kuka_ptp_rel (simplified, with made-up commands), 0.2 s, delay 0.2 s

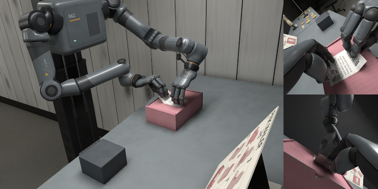R joints 12 13 -57 106 116 63 -103, 516 75 106, 77 2 -64, 64 1 77, 0, tips 17 39 123, 24 51 125, 6 52 124, -13 50 121. L joints 42 26 -31 76 76 -82 -53, 591 75 96, -9 -1 -100, -3 100 0, 20, tips 18 -29 124, 25 -67 125, 6 -64 123, -14 -68 121. Torso joints 693. Base. Camera 1158 -808 627, -60 68 -43, 77 63 -8

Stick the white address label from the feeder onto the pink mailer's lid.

R: GRIP(0.4)
L: PTP_REL {A1 -0.02, A2 0.01, A3 0.00, A4 0.05, A5 -0.01, A6 0.00, A7 0.02}
L: GRIP(29.7)
L: SET_middle({middle_x 0.0, middle_y -1.0, middle_z 0.0})
